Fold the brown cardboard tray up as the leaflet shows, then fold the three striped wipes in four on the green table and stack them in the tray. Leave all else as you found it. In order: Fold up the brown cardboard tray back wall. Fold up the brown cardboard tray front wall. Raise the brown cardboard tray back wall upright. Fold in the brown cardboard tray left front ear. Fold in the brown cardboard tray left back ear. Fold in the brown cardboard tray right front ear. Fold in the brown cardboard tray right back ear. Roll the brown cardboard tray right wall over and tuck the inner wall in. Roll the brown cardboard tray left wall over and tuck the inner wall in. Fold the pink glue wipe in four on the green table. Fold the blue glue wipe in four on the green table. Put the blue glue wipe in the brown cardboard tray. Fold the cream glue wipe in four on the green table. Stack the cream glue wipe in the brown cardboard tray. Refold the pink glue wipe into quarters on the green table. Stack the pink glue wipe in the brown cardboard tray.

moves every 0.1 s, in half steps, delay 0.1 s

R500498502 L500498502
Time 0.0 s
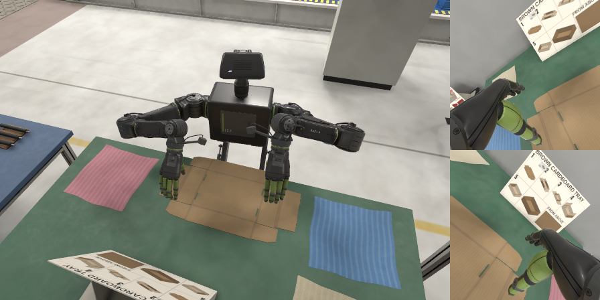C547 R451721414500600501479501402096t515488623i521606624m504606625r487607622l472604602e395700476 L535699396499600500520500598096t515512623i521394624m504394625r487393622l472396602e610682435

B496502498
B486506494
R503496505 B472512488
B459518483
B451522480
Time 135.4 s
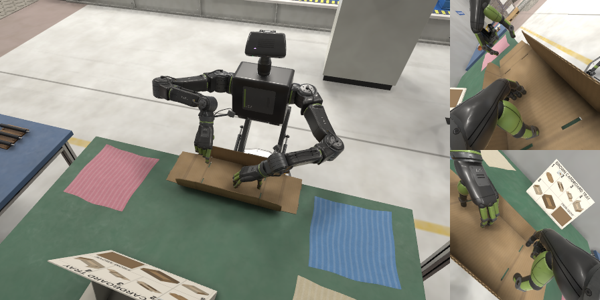C547 R478728457500600500485500401044t515507620i515588621m506544574r490540566l478539559e424690531 L521747432498600499595501468077t515499625i521408625m504407625r488407622l473407608e607717456

R461492471502508500500 L502530500
R464498468500508500500
R467500464500508500500
R465502464500508500500
R465502464500508500500
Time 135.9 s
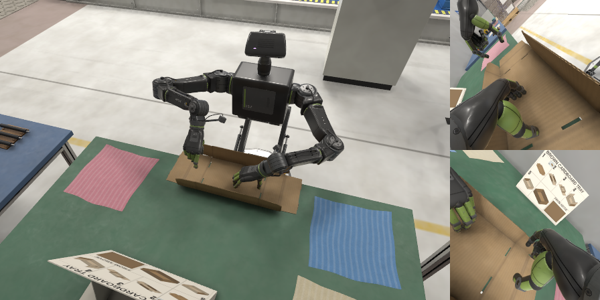C547 R467726449500600501477501403044t515507620i515588621m506544574r490540566l478539559e424691530 L521747432499600499595501467077t515499625i521408625m504407625r488407622l473407608e607717456

R467502464500508500500
R467502462500508500500 Lm500502501
R467502462500508502500e508496490
R468502467498506502500
R475500474498506500500
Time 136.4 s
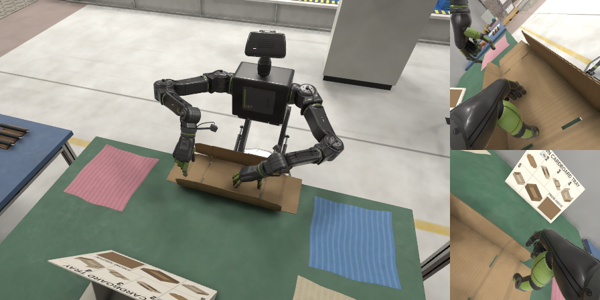C547 R458727439500600501470501405044t515507620i515588621m506544574r490540566l478539559e426692527 L521747432499600499595501467077t515499625i521408625m504407625r488407622l473407608e607717456

R483500482
Lt500489501
R498500498
hold
Lt500489500m499502502
hold
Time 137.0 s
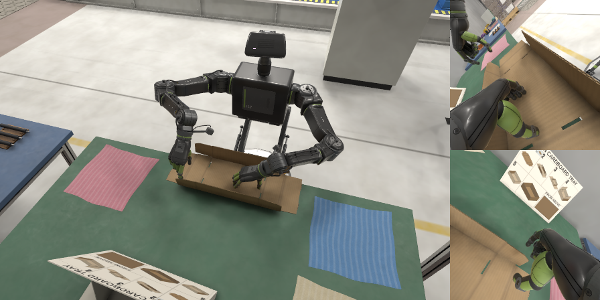C547 R455727436500600500468500405044t515507620i515588621m506544574r490540566l478539559e427692526 L521747432499600499595501467077t515499625i521408625m504407625r488407622l473407608e607717456

hold
Lm499503502
Lt500489501
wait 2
R500506500
R498512500500502500500
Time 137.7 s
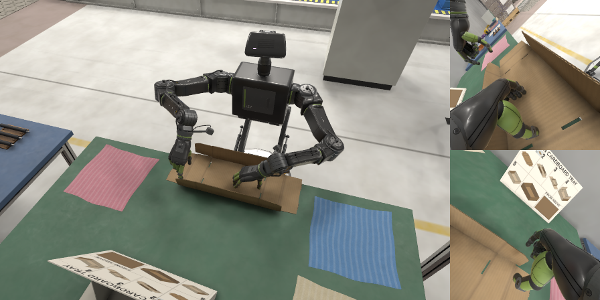C547 R455727437500600500468500405044t515507620i515588621m506544574r490540566l478539559e427692526 L521747432498600499595501467077t515499624i521408625m504407625r488407622l473407608e607718456

R496520499500504500500
R496528499500504500500
R496530501500504500500
R496530501
R497530503500504500500
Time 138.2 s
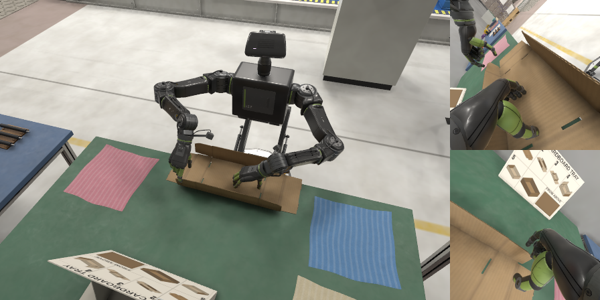C547 R454734437500600500465500406044t515507620i515588621m506544574r490540566l478539559e426694526 L521747432498600499595501467077t515499624i521408625m504407625r488407622l473407608e607718456

R497528503
R499524504502502500500 Lt499488501
R501516504502502500500
R501506506500502500500
R502500509
